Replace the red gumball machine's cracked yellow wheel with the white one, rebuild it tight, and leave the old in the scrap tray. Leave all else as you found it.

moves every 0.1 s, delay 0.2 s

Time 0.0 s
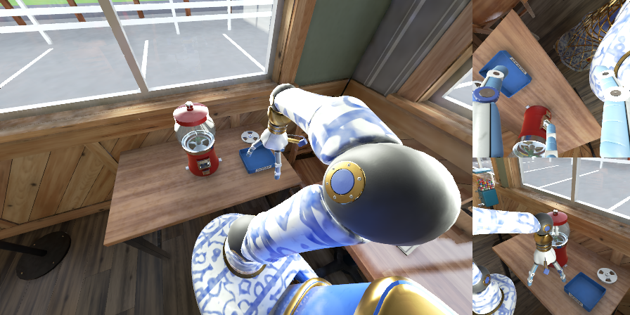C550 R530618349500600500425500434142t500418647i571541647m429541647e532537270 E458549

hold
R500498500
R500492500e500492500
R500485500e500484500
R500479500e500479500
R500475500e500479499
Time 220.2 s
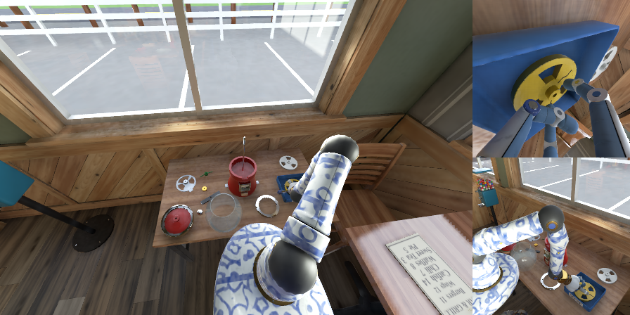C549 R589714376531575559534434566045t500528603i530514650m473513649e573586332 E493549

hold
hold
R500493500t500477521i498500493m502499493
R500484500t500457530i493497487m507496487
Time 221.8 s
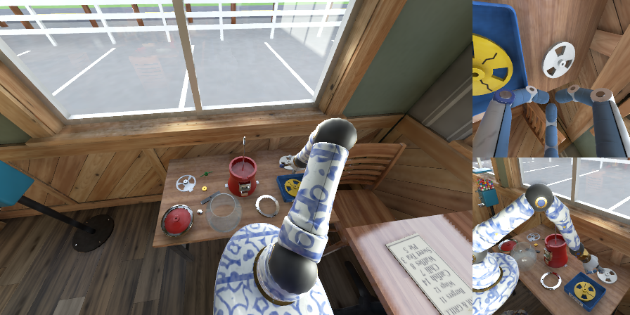C549 R589689406523581555531441574014t500487632i514508632m487508632e560570329 E493549

R500508538498498501500i500500501
R501516529499499501500t500496502
R500525518499499500500
R500530509
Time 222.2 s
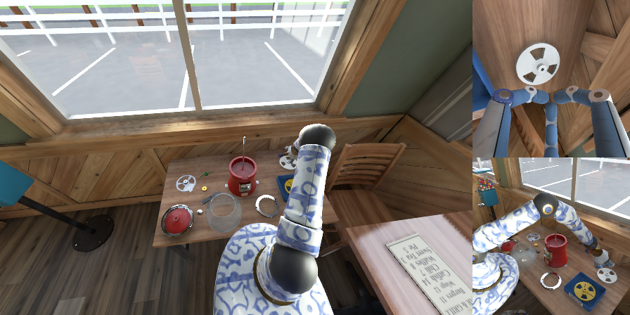C549 R589691424519583552529445578011t500486632i512507631m489506631e556580337 E493549

R500525503500500500500
R500516500
R500508499
hold
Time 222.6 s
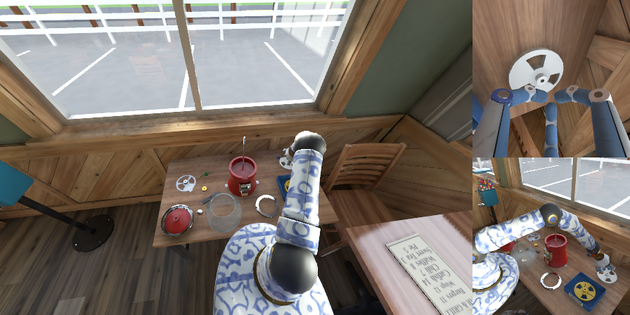C549 R589702428519584551529446579012t500485632i512507632m488507632e556592342 E493549

hold
Ri491495501m509495501
Ri512507508m488507508
R500500500i518510508m482510508
Ri518511508m482511508
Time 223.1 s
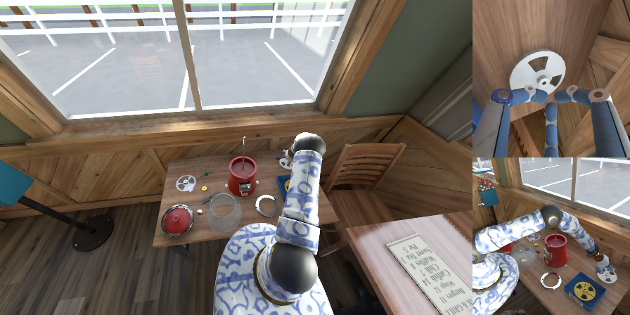C549 R589704428519584551529446579011t500485632i511506633m489506633e556594343 E493549

Ri517510506m483510506
Ri511507504m489507504
Ri510506504m490506504
Ri506504503m493504503
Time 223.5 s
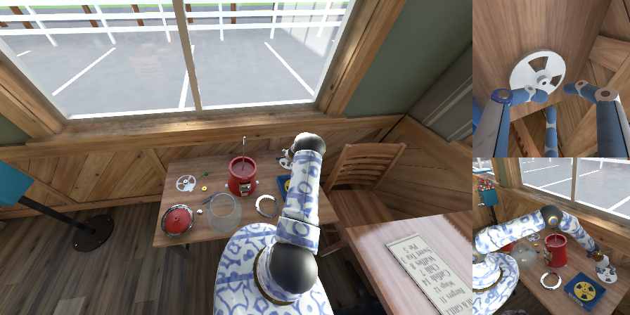C549 R589704428519584551529446579037t500485632i528516642m472516642e556594343 E493549

Ri504502502m496502502
hold
hold
hold
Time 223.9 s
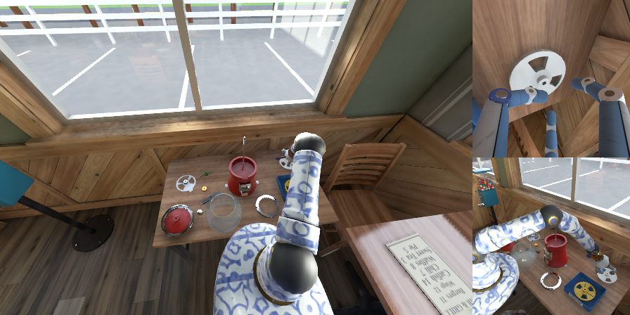C549 R589704428519584551529446579052t500486633i538522647m462522647e556594343 E493549

R502506501
R504513502
R504517502501500500500
R503518500
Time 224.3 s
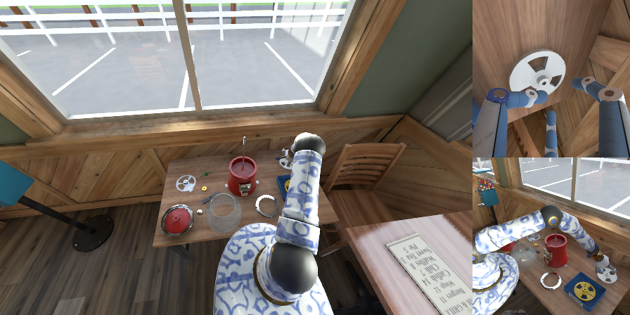C549 R589705428519584551529446579053t500485632i539522647m461522647e557595343 E493549

R502516499
R501513500
R500507500
hold
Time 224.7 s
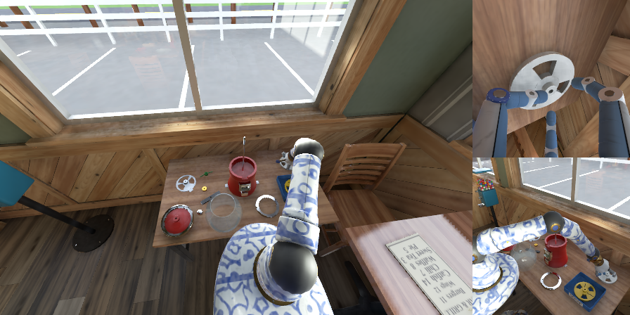C549 R591712429519584551529445579053t500485632i539522647m461522647e559601344 E493549

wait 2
R500500500
R500502500
R500504500
R500505500500500499500
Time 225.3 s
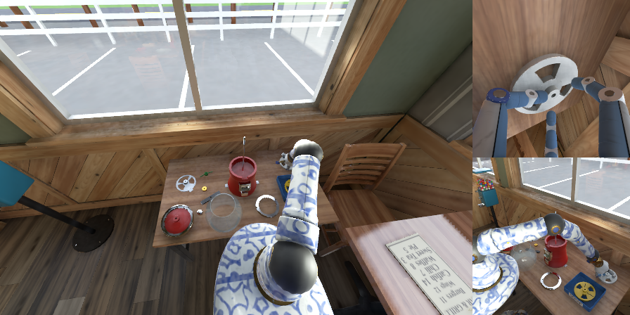C549 R591714429519584552529445578053t500485632i539522647m461522647e559603344 E493549

R500505500
R500505500
R500499500
R500498500
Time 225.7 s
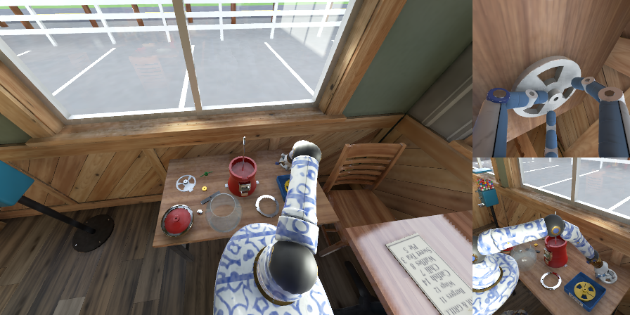C549 R591716429519583552528445578053t500486632i539522647m461522647e558605344 E493549

hold
hold
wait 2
R501499502500501501500
R502498504
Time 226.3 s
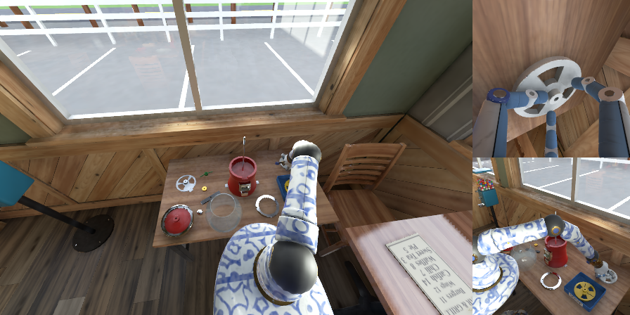C549 R591716429519583552528445578053t500486632i539522647m461522647e558605344 E493549

R501498503
hold
hold
hold
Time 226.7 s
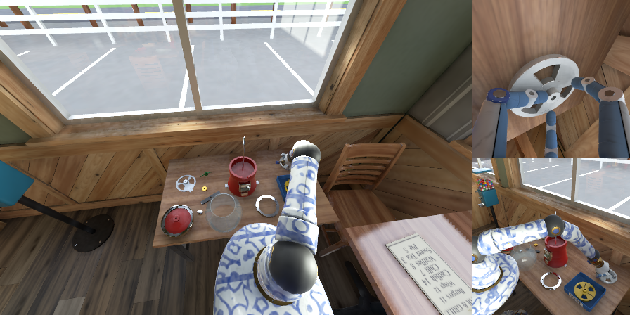C549 R591716430519584551530445578053t500485632i539522647m461522647e558605344 E493549

Ri487492501m513492501
Ri491495503m509495503
Ri491495503m509495503
Ri491495502m509495502
Ri489494501m511494501
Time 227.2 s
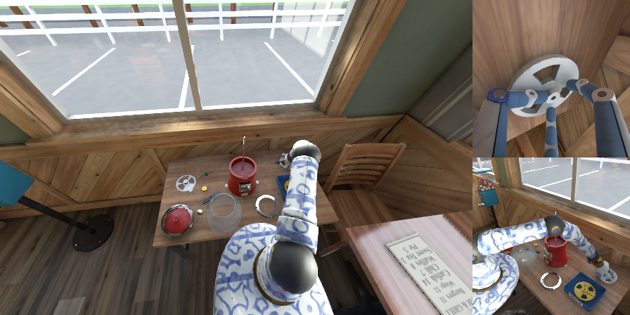C549 R591716430519584551530445578041t500485632i531518649m469518649e558605344 E493549

Ri487493499m513493499
Ri486492498m514492498
Ri486492496m514491496
Ri486491495m514491495
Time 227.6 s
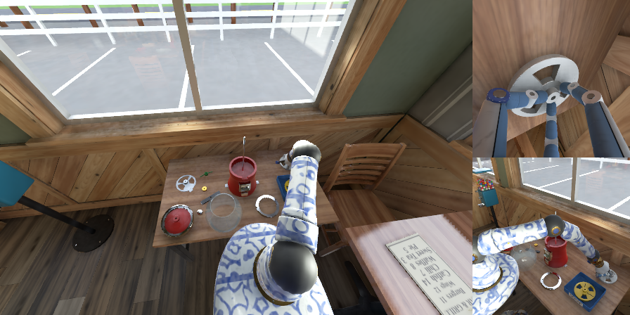C549 R591715430519584551530445578024t500485632i519511650m480512650e558605344 E493549

Ri484492494m516490494
Rt500501500m512493496
Ri485493494
R500502500t500502499i485493494m510494496
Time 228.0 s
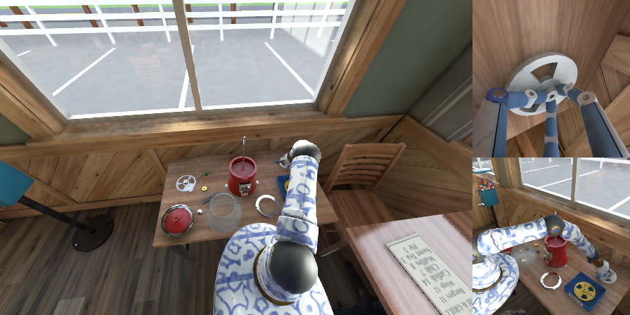C549 R591715430519583552529445578017t500484633i516507650m486508650e558605345 E493549

R500498500m509494496
R500492500t500503499
R500483500
R498474499
R495462497500499500500
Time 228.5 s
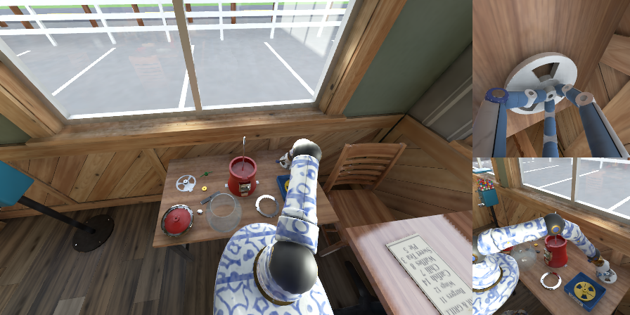C549 R591712430519584551530445578016t500483634i514507650m484505650e558604344 E493549

R491453495499498500500
R485449493499498500500
R481450491500497500500
R478451489500497500500
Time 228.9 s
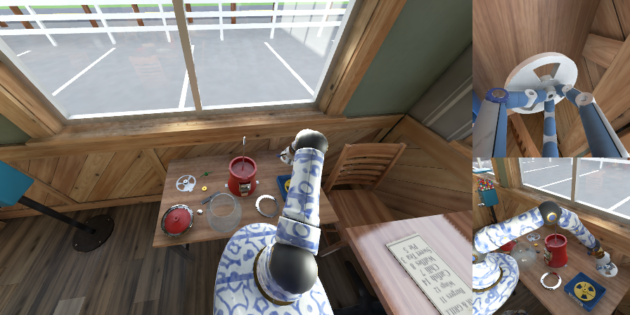C549 R589698429519584552529445579016t500483634i514507650m484505650e556590341 E493549

R475453487499497500500
R471454486499496500500
R471457485500495500500
R470458484500495500500
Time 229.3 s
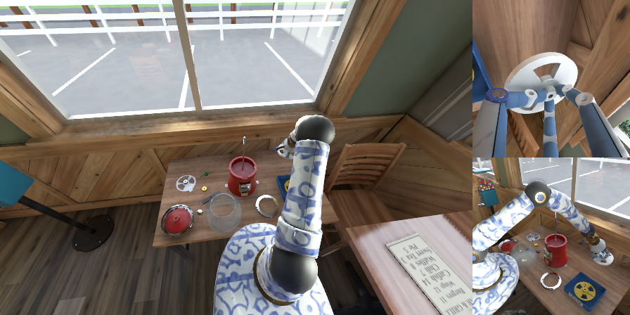C549 R578674423516584552525445580016t500484634i514507650m484505650e549571334 E493549

R468458483499495500500
R467459483499495500500
R467460484500494500500
R468459484500494500500
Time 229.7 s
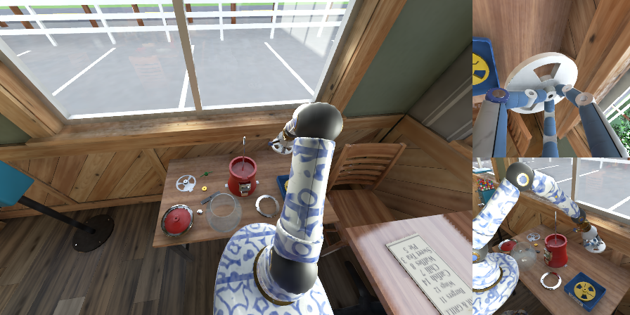C549 R564656416512584553518445582016t500484634i514507650m484505650e541555322 E493549

R468458484499494500500
R467459484499494501500
R467459483500494501500
R468459483500493500500
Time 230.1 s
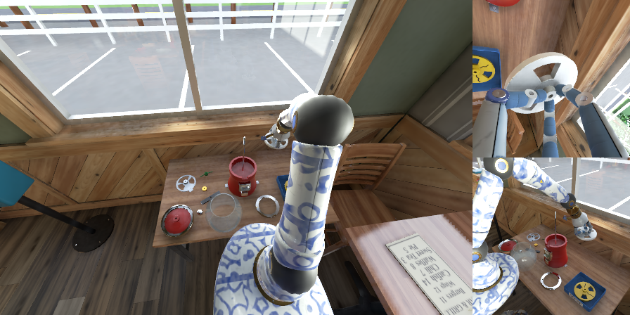C549 R550639409508584554511445583016t500484634i514507650m484505650e534544309 E493549

R467458483499493500500
R467458484499493500500
R467458484500493500500
R467459484500492500500
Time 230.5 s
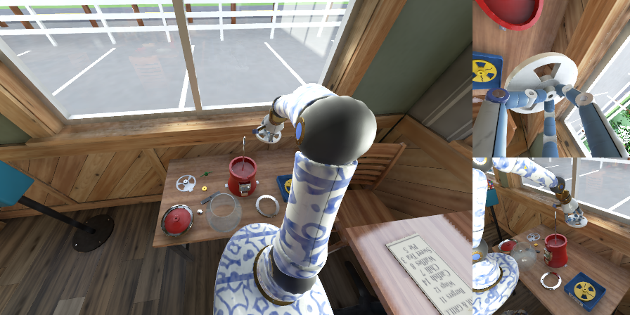C549 R536621402502584555503445584016t500484634i514508650m484505650e530537294 E493549

R466461483500492500500
R465465483500492500500
R465472483500492500500
R470486485499492501500
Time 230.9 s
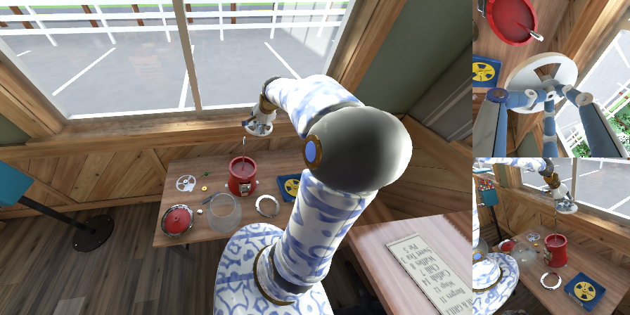C549 R521604394496584555494445583016t500484634i514508650m484505650e529534282 E493549

R476501488499493501500
R484517492500496500500
R491527495500498500500
R496526498
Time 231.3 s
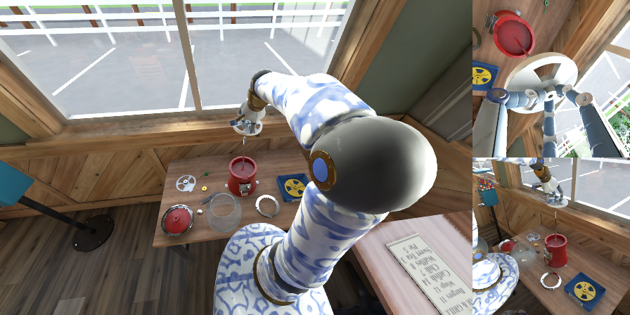C549 R509600388490584554485445582016t500484634i514508650m484505650e529533276 E493549

R499519499
R500509499
hold
R500500500
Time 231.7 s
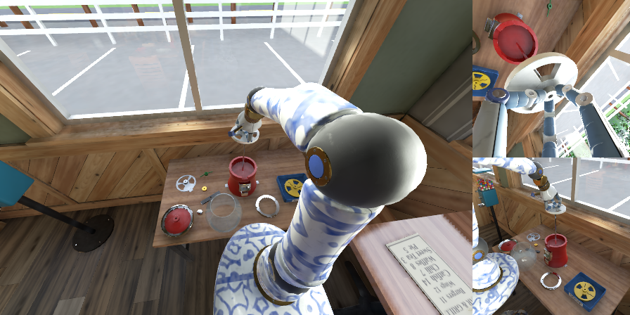C549 R508610387490584554485445582016t500484634i514508650m484505650e528533277 E493549

hold
hold
R500501500
R500502500
R500503499
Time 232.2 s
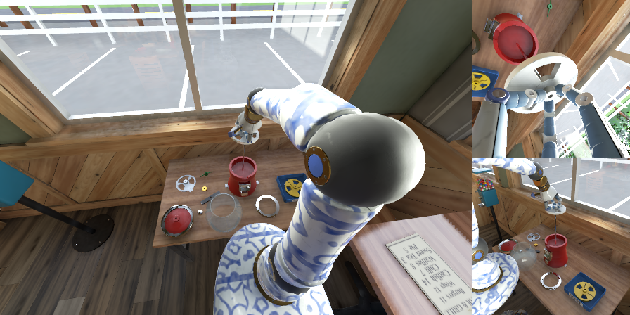C549 R507611387490584554485445582016t500484634i514508650m484505650e528533278 E493549

R500503499
R500503500
R500504500
R500505500
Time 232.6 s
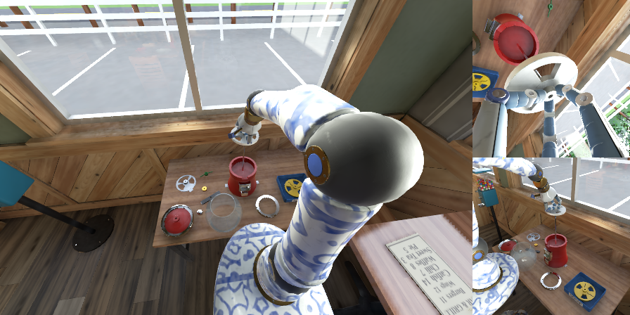C549 R507612387490584553485446582016t500484634i514508650m484505650e528533278 E493549

R500505500
R500504500
R500504499
R500504499
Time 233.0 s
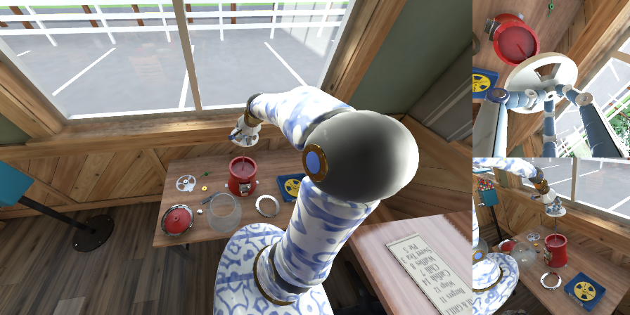C549 R507614387490584553485446582016t500484634i514508650m484505650e528533279 E493549

R500504500
hold
hold
hold
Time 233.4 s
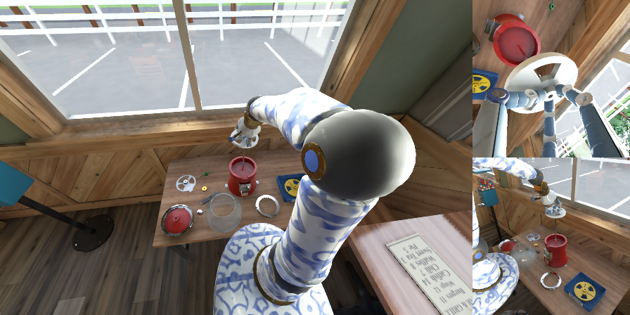C549 R507616387490584553484446582016t500484634i514508650m484505650e528533280 E493549

R500506500
R500515500
R500526500
R500536500
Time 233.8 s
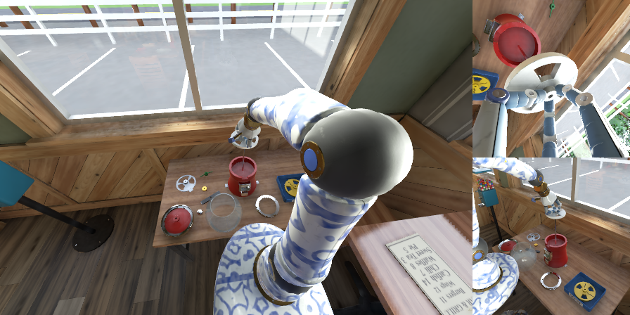C549 R507617387490584553485446582016t500484634i514508650m484505650e527533280 E493549

R500543500
R500548499
R501549499
R501549500
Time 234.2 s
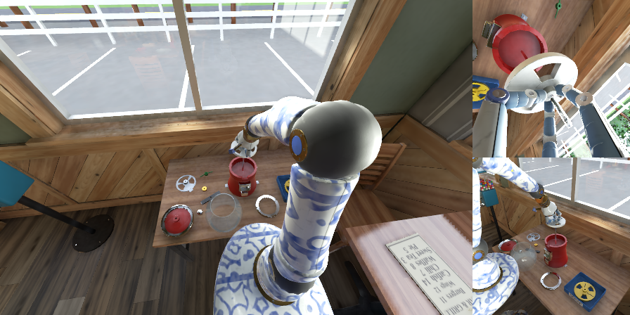C549 R507635388490584553484446582016t500484634i514508650m484505650e526535287 E493549

R500549500
R500548500500501499500
R501544499500504499500
R501539499500505500500
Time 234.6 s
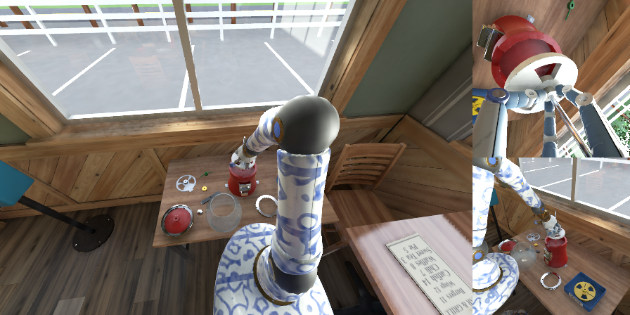C549 R507657388490584553484446582016t500484634i513508650m484506650e524540302 E493549

R501528500501504500500
R501519500
R501509499
hold
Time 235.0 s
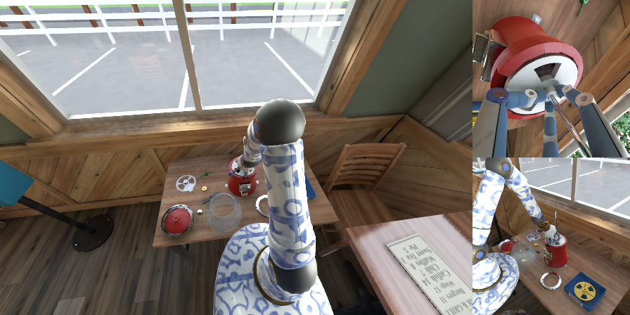C549 R507672388493584554489445583016t500484634i513508650m485506650e517548313 E493549

hold
hold
R500501500
R500503500
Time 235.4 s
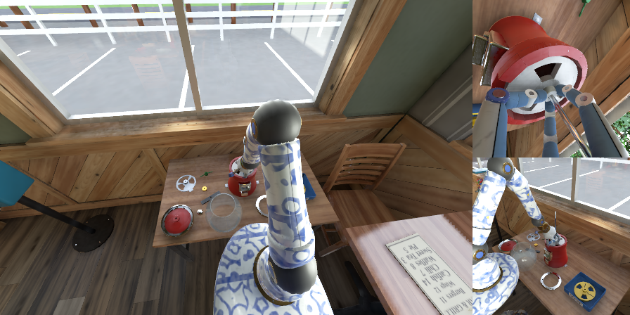C549 R507674388493583555489445583016t500484634i514508650m485506650e516550315 E493549

R500504500
R500504500
R500505500
R501505500
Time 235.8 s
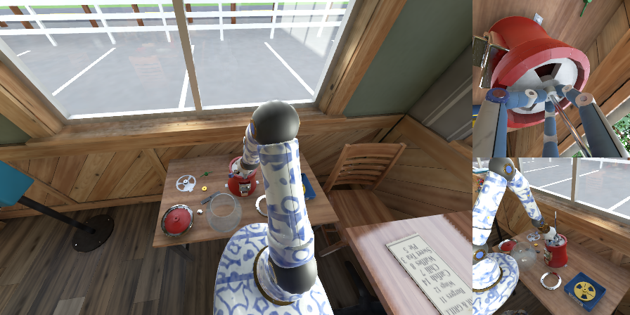C549 R507675388493584555489445583016t500484634i513508650m485506650e516551316 E493549

R501505500
R500505500
R500499500
R500499500
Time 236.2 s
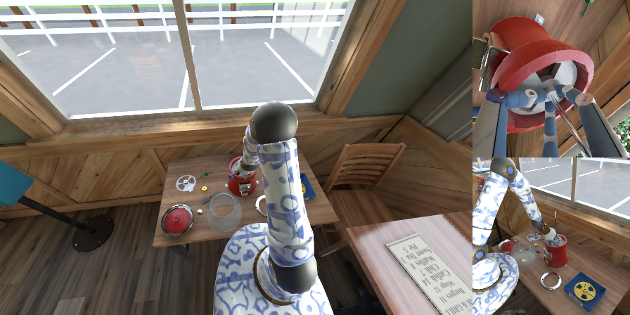C549 R507677388493584554489445583016t500484634i514508650m485506650e516552318 E493549

hold
hold
hold
hold
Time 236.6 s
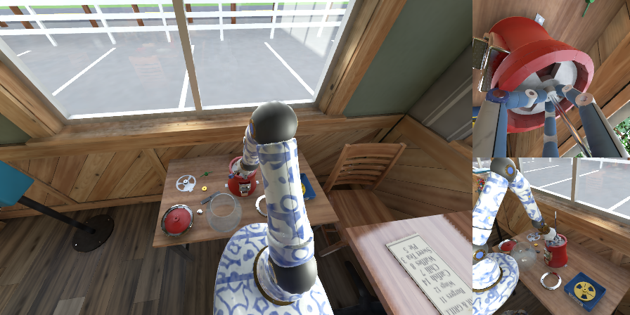C549 R507677388493584554489445583016t500484634i514508650m485506650e516552318 E493549

Rt500501500i512507501m488507501
Rt500501500i510506499m490506499
Rt500499500
Rt500499500i512507500m488507500
Ri513507501m487507501
Ri510506502m490505502
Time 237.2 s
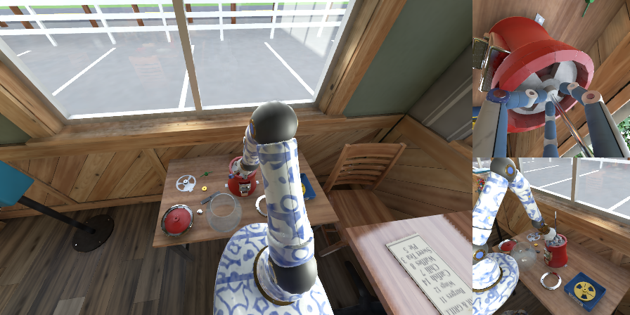C549 R507677388493584554489445583028t500484634i522513650m477511650e516552318 E493549

Rt500501500i505503501
hold
hold
R501494497
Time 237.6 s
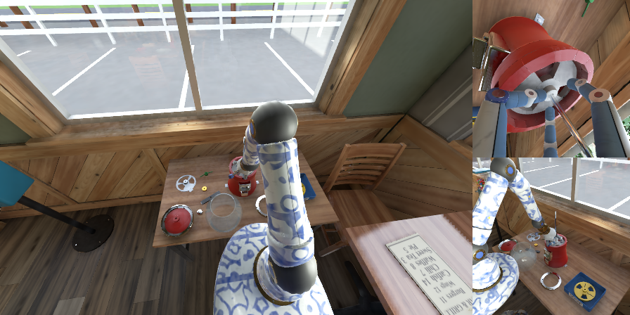C549 R507677388493584554489445583047t500483634i533519651m464517651e516552318 E493549

R501488494500500501500
R501483491i501500499m500501499
R502481489i502501497m500502497
R502483484m499503497
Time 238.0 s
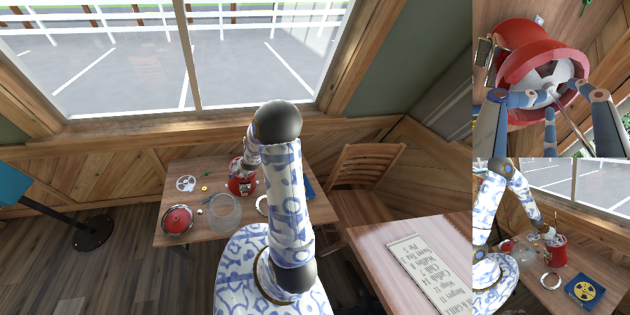C549 R507673386493583555489445583047t500484634i533519651m464518651e517550315 E493549

R503487481i502501497m499502497
R503491484m499502498
R502494489
R500497494i501500499m500501499
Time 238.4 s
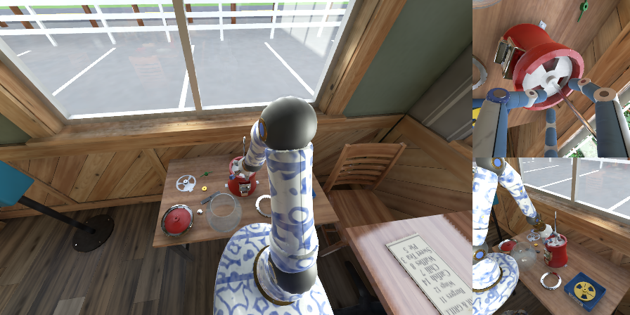C549 R508667379493583555489445583048t500484634i535520648m464520648e518544307 E493549

hold
hold
hold
R501496498t500482504i498499493m502499493
R500491495500500499500t500486500i493496487m507496487
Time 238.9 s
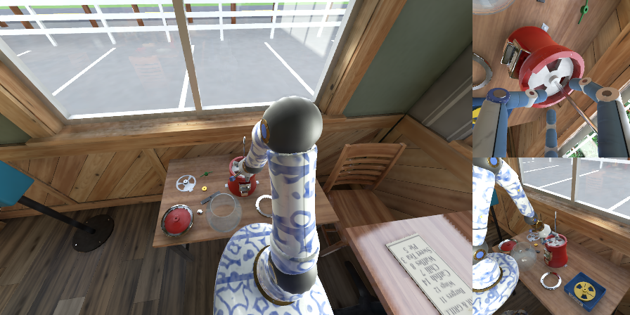C549 R508666376493584555489445583049t500484634i536520647m464521647e519542304 E493549

R496483494500499499500t500491498i492496487m508495487
R491478493500497500500i491495492m509495492
R484480488499494500500i491495497m509495497
R476487483499492500500t500501499i491495499m509495499
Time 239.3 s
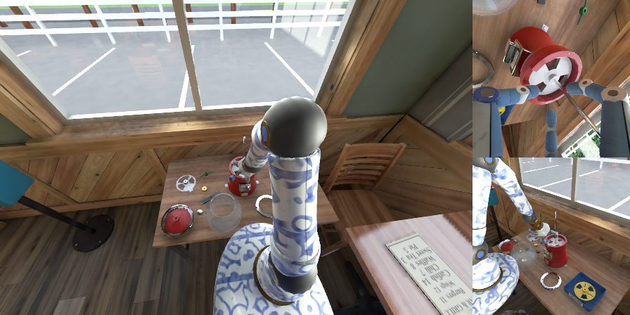C549 R508663375493584554489445583050t500471635i530517638m470518638e519540299 E493549

R466496478500489500500t500502499i489494499m511494499
R459503475500487500500t500505500i493496500m507496500
R454507480500486500500t500508500
R451508487500485500500t500511500i497498500m503498500
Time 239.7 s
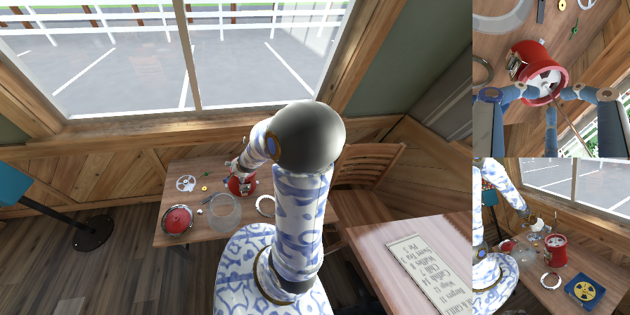C549 R497656368486584553479445581031t500473632i519511633m481511633e518537290 E493549

R449509496499486500500t500504497i493496495m507495495
R448508504499488501500t500499500i498499500m502499500
R449507511500490501500t500503501
R451507516500491501500t500506498i494496496m506497496
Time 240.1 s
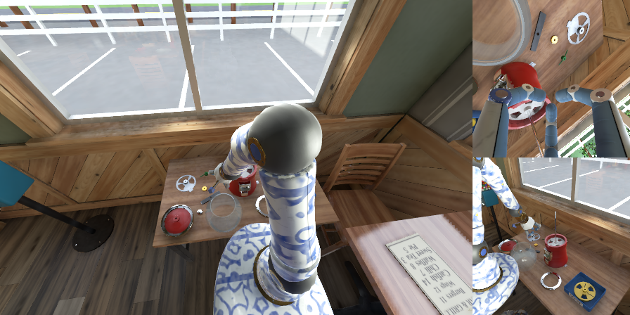C549 R476660362476584549462446575015t500483632i513507632m487507632e511539292 E493549

R452506519500492501500t500501501i501501501m499501501
R454506522500493501500t500501500
R454508524500494501500m496502503
R455512524500495501500i502501501
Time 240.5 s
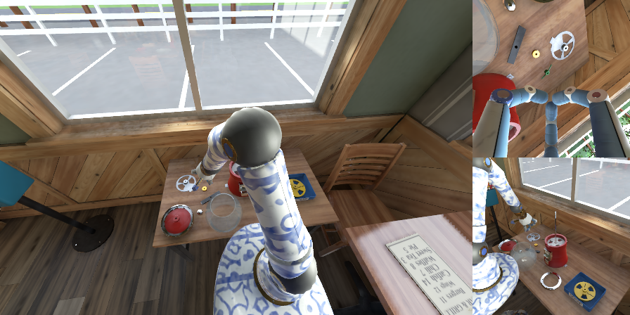C549 R454663368469584544452446569007t500486631i509505630m491505630e501545300 E493549

R457519523500496501500
R460525522501496501500
R466533520501496501500
R472539517
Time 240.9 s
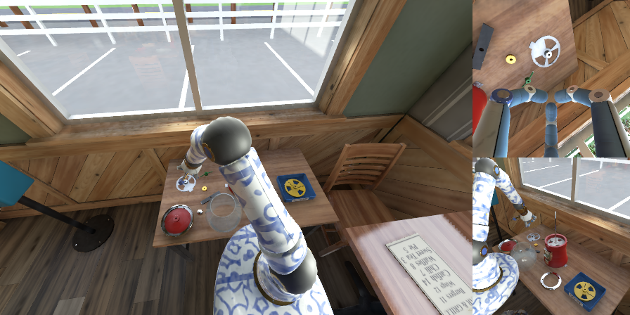C549 R434668378466584541446446565013t500485632i512507632m488507633e490556309 E493549

R480545512500498501500
R486548508
R493548506501499500500
R497543503
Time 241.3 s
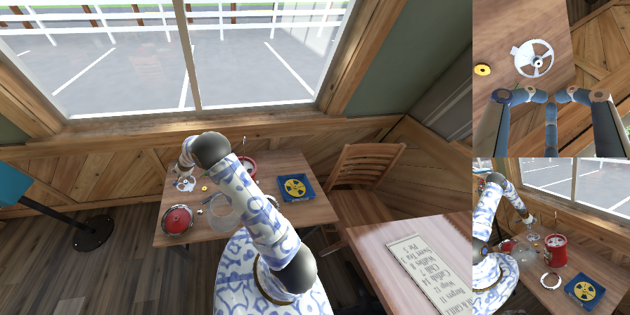C549 R421685385464584540443446563013t500485632i512507632m488507633e481573318 E493549

R500532502
R502521501
R502509500
R501502500
